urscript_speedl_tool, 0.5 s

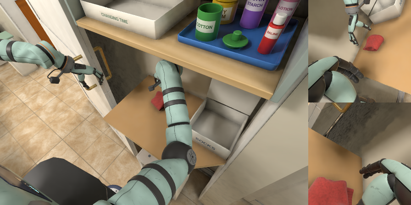R -15 552 521, 8 100 1, -37 2 93, 81, tips 13 -10 103, 18 89 104, 3 89 105. L -297 477 493, 0 100 0, -92 0 -39, 42, tips 12 -12 105, 17 -67 105, 3 -67 105. Base. Camera 1511, -7 78 62, 100 9 0

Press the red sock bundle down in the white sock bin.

speedl(in_tool([0.017, -0.013, -0.001, -0.11, -0.12, -0.74]), a=5) # right
rq_move(0) # right
set_thumb([0.000, 0.000, 0.000]) # right
set_index([0.000, 0.000, 0.000]) # right
set_middle([0.000, 0.000, 0.000]) # right
speedl(in_tool([0.000, 0.000, 0.000, 0.00, 0.00, 0.00]), a=5) # left
rq_move(121) # left
set_thumb([0.000, 0.000, 0.000]) # left
set_index([0.000, 0.000, 0.000]) # left
set_middle([0.000, 0.000, 0.000]) # left
set_base([0.000, 0.000, 0.000])
